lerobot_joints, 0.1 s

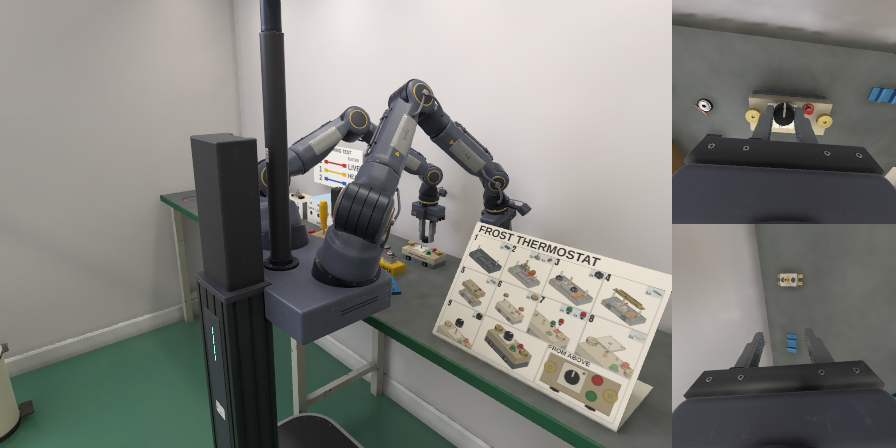R joints -34 60 -60 93 54 33 45, 588 -240 141, 34 -3 -94, -94 -2 -34, 58. L joints -11 69 7 63 -31 57 33, 597 46 79, 1 0 -100, 1 -100 0, 29. Torso joints 583. Base. Camera -572 -877 612, 60 73 -31, 77 -64 0
{"right_j1.pos": -33.7, "right_j2.pos": 59.6, "right_j3.pos": -59.6, "right_j4.pos": 92.5, "right_j5.pos": 54.3, "right_j6.pos": 33.5, "right_j7.pos": 45.1, "right_grip.pos": 53, "left_j1.pos": -10.7, "left_j2.pos": 68.7, "left_j3.pos": 6.9, "left_j4.pos": 62.7, "left_j5.pos": -31.5, "left_j6.pos": 57.3, "left_j7.pos": 33.4, "left_grip.pos": 26, "t1.pos": 583.3, "forward.pos": 0.0, "left.pos": 0.0, "turn_left.pos": 0.0}

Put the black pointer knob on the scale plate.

{"right_j1.pos": -33.7, "right_j2.pos": 59.6, "right_j3.pos": -59.6, "right_j4.pos": 92.5, "right_j5.pos": 54.3, "right_j6.pos": 33.5, "right_j7.pos": 45.1, "right_grip.pos": 53, "left_j1.pos": -10.8, "left_j2.pos": 67.1, "left_j3.pos": 6.6, "left_j4.pos": 66.6, "left_j5.pos": -31.5, "left_j6.pos": 55.8, "left_j7.pos": 34.5, "left_grip.pos": 19, "t1.pos": 583.3, "forward.pos": 0.0, "left.pos": -0.2, "turn_left.pos": 0.0}
